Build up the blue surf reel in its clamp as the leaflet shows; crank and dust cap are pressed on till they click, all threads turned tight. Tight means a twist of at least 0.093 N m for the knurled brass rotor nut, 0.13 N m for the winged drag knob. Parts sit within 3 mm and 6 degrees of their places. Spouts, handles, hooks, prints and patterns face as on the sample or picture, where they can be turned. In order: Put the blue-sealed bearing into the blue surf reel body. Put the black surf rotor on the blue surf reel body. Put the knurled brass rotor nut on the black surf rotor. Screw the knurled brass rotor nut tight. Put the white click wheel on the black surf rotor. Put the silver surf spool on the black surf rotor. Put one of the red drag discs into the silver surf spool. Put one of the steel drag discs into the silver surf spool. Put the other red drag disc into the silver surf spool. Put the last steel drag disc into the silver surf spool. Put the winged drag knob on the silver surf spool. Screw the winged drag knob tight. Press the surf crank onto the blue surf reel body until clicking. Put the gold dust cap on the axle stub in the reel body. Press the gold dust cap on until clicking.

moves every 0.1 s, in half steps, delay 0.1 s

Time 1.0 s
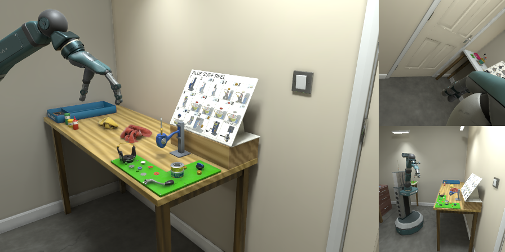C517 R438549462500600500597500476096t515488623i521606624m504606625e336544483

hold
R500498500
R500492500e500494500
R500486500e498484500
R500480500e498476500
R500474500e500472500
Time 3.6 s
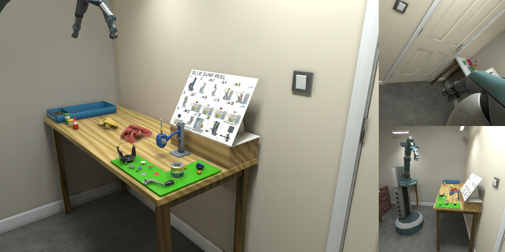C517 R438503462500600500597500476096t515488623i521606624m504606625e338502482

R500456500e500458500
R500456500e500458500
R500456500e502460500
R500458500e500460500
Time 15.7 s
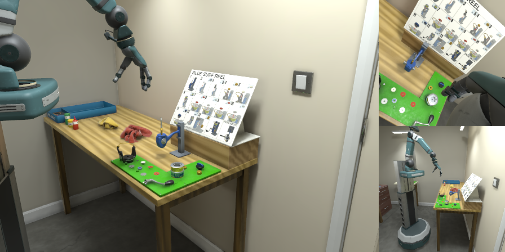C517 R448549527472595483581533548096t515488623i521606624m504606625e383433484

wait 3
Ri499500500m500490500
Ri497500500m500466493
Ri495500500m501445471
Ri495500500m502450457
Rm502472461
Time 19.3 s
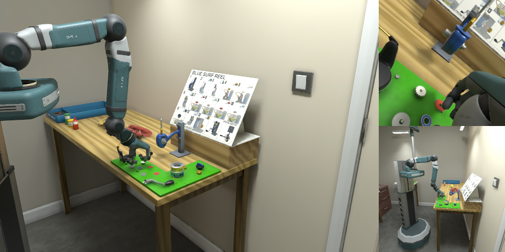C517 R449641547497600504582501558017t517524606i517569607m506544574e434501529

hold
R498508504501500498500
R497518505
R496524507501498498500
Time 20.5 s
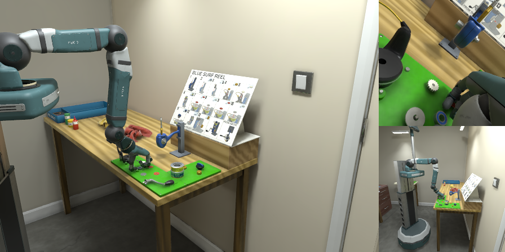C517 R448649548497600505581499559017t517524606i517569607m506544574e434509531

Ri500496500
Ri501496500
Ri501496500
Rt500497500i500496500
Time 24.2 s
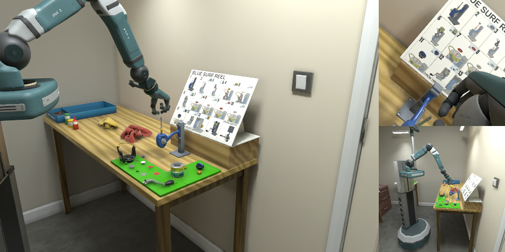C517 R470593578497600505577499564002t517532606i519554607m506544566e419466523

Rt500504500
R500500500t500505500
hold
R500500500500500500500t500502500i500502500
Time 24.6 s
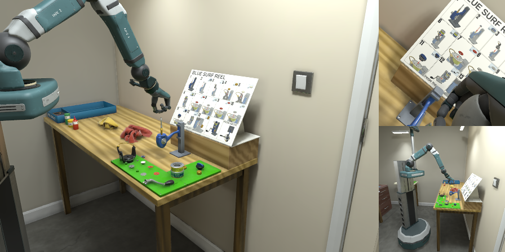C517 R470593580497600505577499564000t517537606i519551608m506543574e419466523

R501504494t500488500i498516500
R502512483500502500500t499486500i498518500
R501528467500504500500
R501546449498504499500t500494500
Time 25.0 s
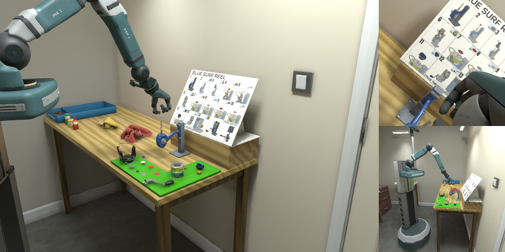C517 R471594578497600505577499563008t517530607i518563608m506544574e419466523

R496564442498504499500
R490578441498504499500
R482590446496502498500
R476594454
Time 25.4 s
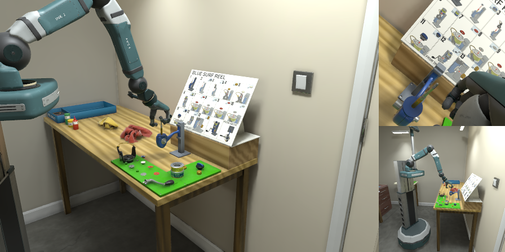C517 R470607567498600503579499561017t517524607i517570608m506544574e425473523

R472594459496498498500
R470592458
R472590459
R473582464498500499500
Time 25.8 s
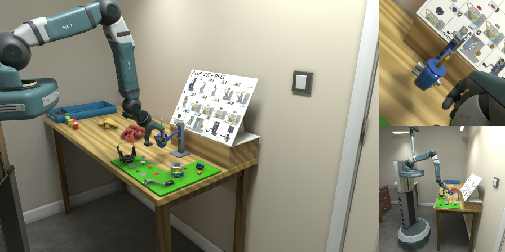C517 R464627558499600501579500561017t517524607i517570608m506544574e431488526

R481566472
R488542480
R493522487
hold
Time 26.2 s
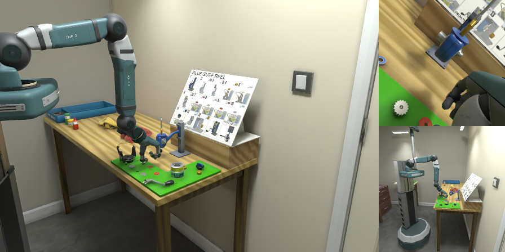C517 R460641552500600500579500561017t517524607i517570608m506544574e435500528

hold
R499498502500498500500t500499500i500501500
R498488504t498489504i498512505
R495474506500496500500t498485512i498520516
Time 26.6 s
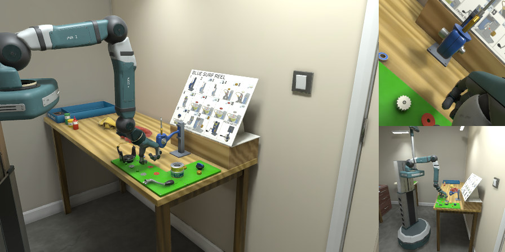C517 R459642551500600500579500561017t517524607i517570608m506544574e435501528

R491450513501494498500t498481516i498519516
R486428524501492498500t501488513
R482414536501490498500
R480412548504488497500t501499502
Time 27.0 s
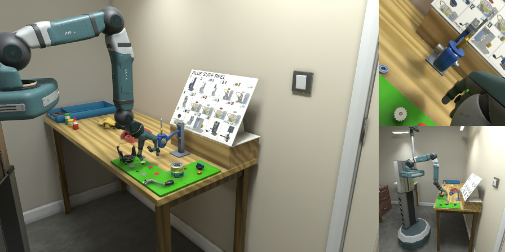C517 R458634553501600500577499564045t515507621i515591624m506544574e432492528

R478426565504486497500t499499500
R479448581504484497500
R483488590504484497500t499498500
R488526595504484497500
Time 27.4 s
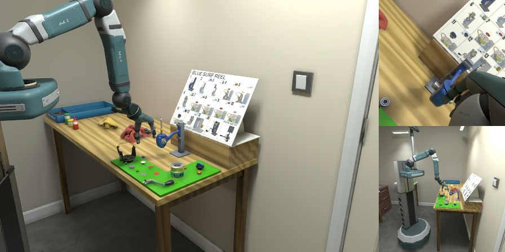C517 R454617565503600502570496571049t516504624i515591625m506544574e423479530

R494558587504486497500
R497572577504490497500
R499574564504492497500
R501570552504494497500
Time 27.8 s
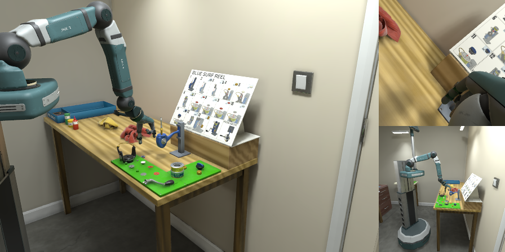C517 R452626585505600505562493578051t515502624i515591625m506544574e420491539

R500552536503496499500
R501534521
R500516509
hold
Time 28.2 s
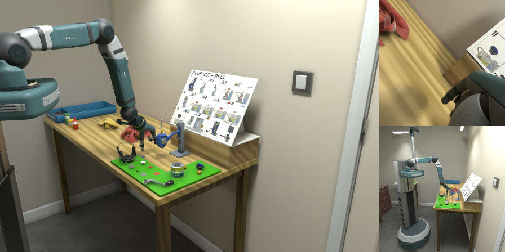C517 R452637594505600506559492580050t515502624i515591625m506544574e420503543

hold
hold
R499510502
R499522502
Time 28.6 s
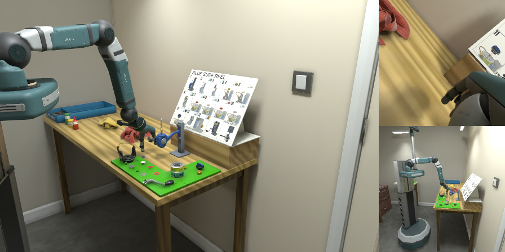C517 R452638594505600507559492580050t515502624i515591625m506544574e420504544

R497528501
R497526501
R502518505501500498500
R505512507
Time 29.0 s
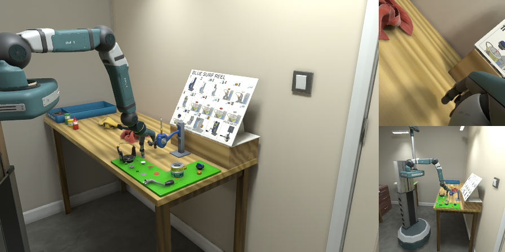C517 R452644595505600507559492580050t515502624i515591625m506544574e420509544

R510506512
R512506517t500503500
R513506518t500504500
R513504518t500506501
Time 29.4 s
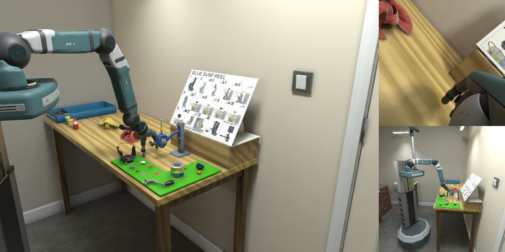C517 R454644598505600507559492580054t515498624i515591625m506544574e420511544

R512504517t500506501
R513504518t500506501
R513502518t501505500
R512502517t501505500
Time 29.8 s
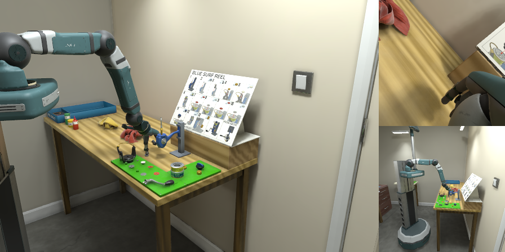C517 R457645601505600507559492580051t514502624i515591625m506544574e420513545

R510502516
R509500513
R508494506
R504486497500500500500t500501499i500496496
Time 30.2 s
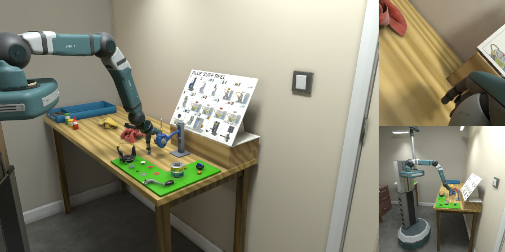C517 R459645604505600507559491580048t515505624i515591625m506544574e420515545

R496488482497502501500t501506493i501488483
R487494469495502504500t500509484i501488483
R481498461493502505500t500509484i501490487
R481502461493502505500t500508488i501490496
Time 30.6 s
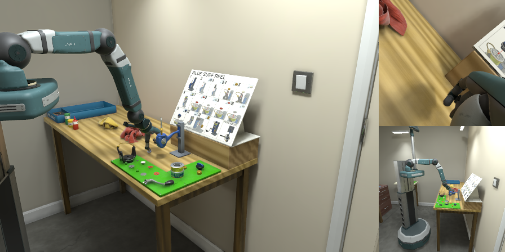C517 R457643600503600505560494580032t516514614i516578610m506544574e420512544

R484504469493500505500t501507497i500501500
R489502478t500503498i500497499m500500499
R495500488497500501500t500504499i500497499m500500497
Ri501494498
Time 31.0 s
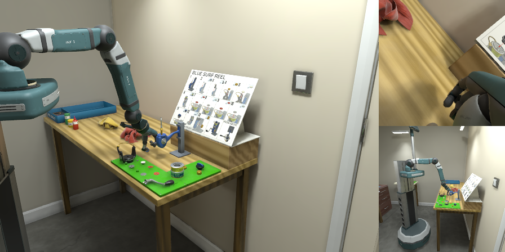C517 R454643594501600500560499580023t516520607i516574608m506544574e421509544

Rm500500497
Rt500502499m500500497
Rt501502499i500498500m500500497
Rt501502499m500500497
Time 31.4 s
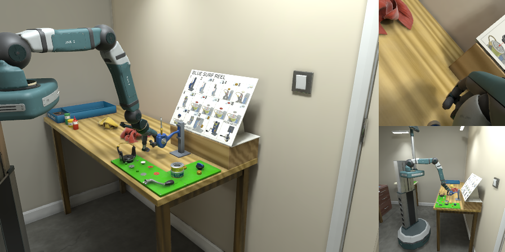C517 R454643594501600500560499580018t516523606i517569606m506544570e421508543

Rt500502500i500498500m500500497
Rt500500501i500502501m500500506
Rm500500506
Rt500499501m500500506
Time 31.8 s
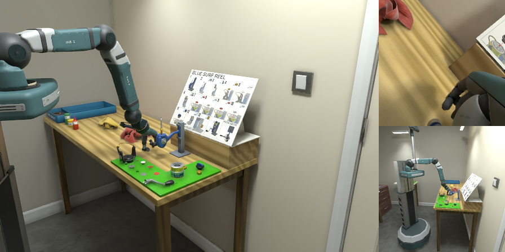C517 R454643594501600500560499580016t517525606i517568607m506543571e421508543

Rt500499501
hold
hold
hold
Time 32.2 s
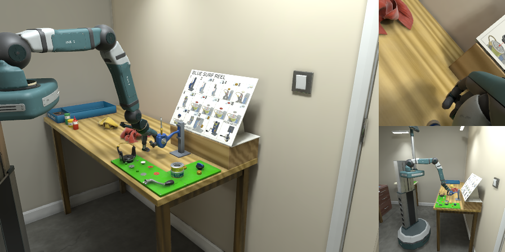C517 R454643594501600500560499580017t517524607i517570607m506544574e421508543

R500500500t500498500i499501500
R502500505t499487504i498512506
R505500512499500502500t499482509i498514509
R507502517t497480509
R506502519502500501500t497486505
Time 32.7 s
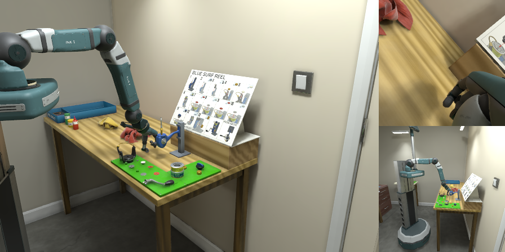C517 R454643595500600500560500580032t516514611i515579613m506544574e420509544

R506500519t498491502
R508500520t497496500
R506500519501498498500t498500500
R505500516t500503500
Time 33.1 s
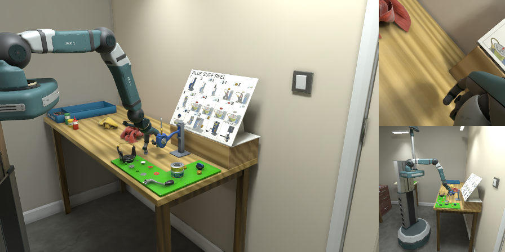C517 R456644599500600501560500580049t513500617i515584616m506544574e420511544

Rt502505500
Rt503506499
Rt502506499
Rt502505499
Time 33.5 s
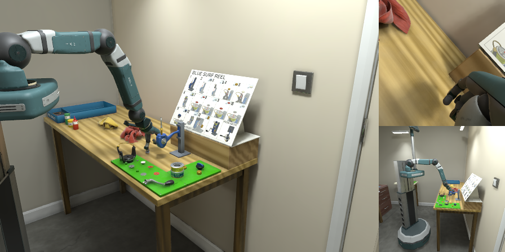C517 R457644601501600501559499580044t514504616i515584616m506544574e420512544

Rt501504499
hold
hold
hold
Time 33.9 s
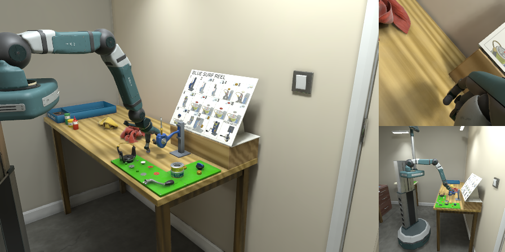C517 R457644601501600501559499580039t515510615i515584616m506544574e420512544

hold
R499504502
R501508503501500498500
R500510504t500499500
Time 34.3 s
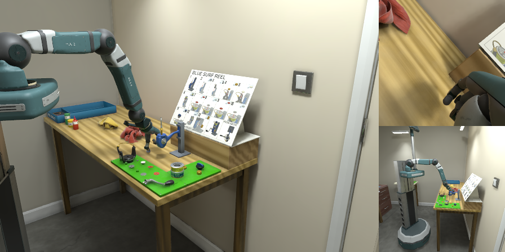C517 R457644601501600501559499580038t515510615i515584616m506544574e420512544

R500510504
R502510505500500500500
R504508506
R504504505
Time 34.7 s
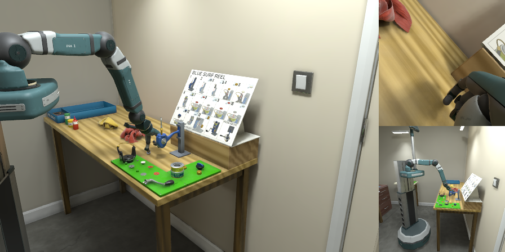C517 R457646602501600502559498581039t515510615i515584616m506544574e420515545

R504502505
R503502504
R503502504t500499501
hold
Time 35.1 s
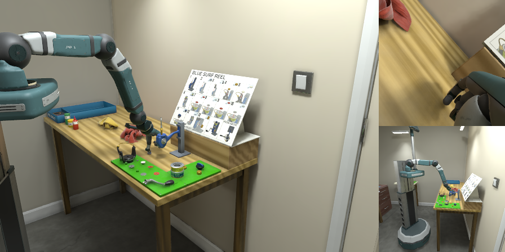C517 R458647603501600502559498581039t515510615i515584616m506544574e420516545

hold
hold
hold
R498498499t500501499
R498494499
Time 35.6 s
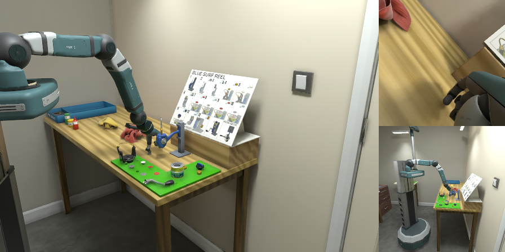C517 R458647604501600501559498581040t515509616i515584616m506544574e420517545

R499488497
R499486497
R501488498
R500490500
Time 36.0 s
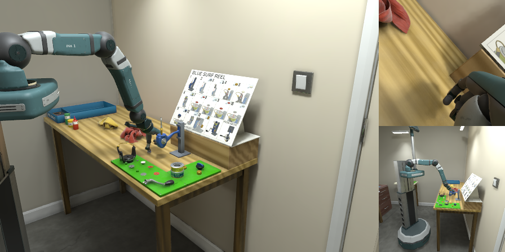C517 R458645603501600502559498581039t515510615i515584616m506544574e420515545

Rt499500500
hold
hold
Rt501510492i501488491
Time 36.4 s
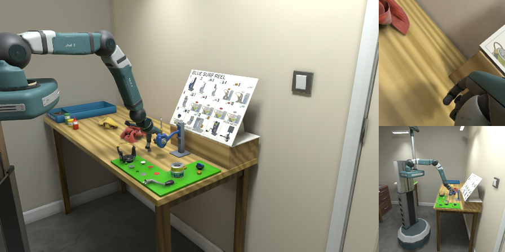C517 R458644603501600502559498581039t515510615i515584616m506544574e420513545

Rt502512491
Ri502490493
Rt501506497i501495498
Rt500497500i501495499
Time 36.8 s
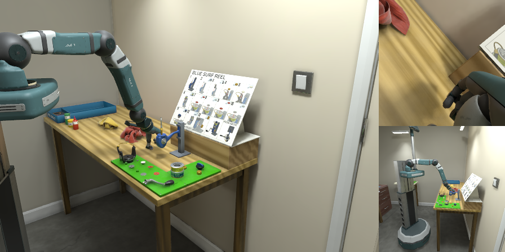C517 R458644603501600502559498581022t516521607i517572608m506544574e420513545

Rt500498500i501495499m500500497
Rt500499500
Rt500502499m500500497
Ri500499500m500500497
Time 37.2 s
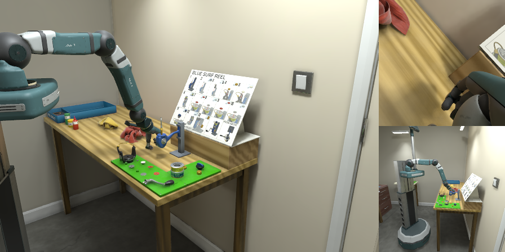C517 R458644603501600502559498581020t516520607i518567607m506544572e420513545

Rt500502500m500500497
Rt501502501i499503501m500500504
Rt501503501
R499500497t501503500
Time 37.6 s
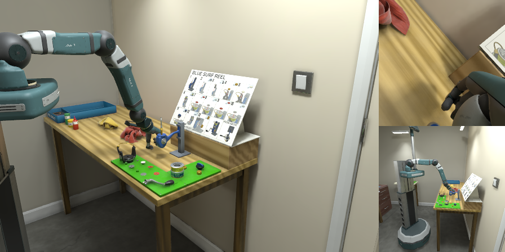C517 R458644603501600502559498581018t517523607i517567607m506543572e420513545

R496502494
R496504491
R494506490497500501500
R493506487
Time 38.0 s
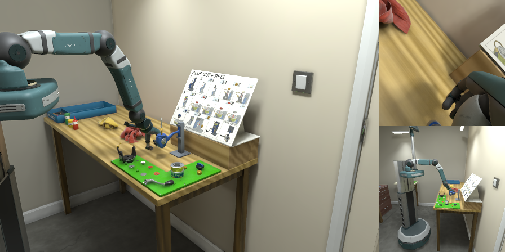C517 R457645602501600501559498581016t517525606i517569608m506544575e420513545

R491506487
R493506487
R493506487
R493506487t499500500
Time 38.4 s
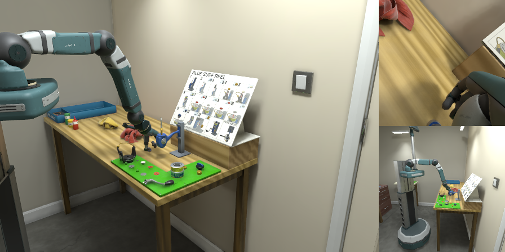C517 R455646599500600500559499581016t517525606i517569608m506544575e420513544

R495504488499500502500
R496502491t499499499
hold
R500500500500500500500
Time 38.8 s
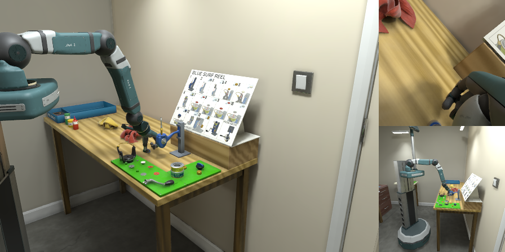C517 R454647597500600500559500581016t516525606i517569608m506544575e420513544

Rt500499500
hold
hold
R500504500t501500501
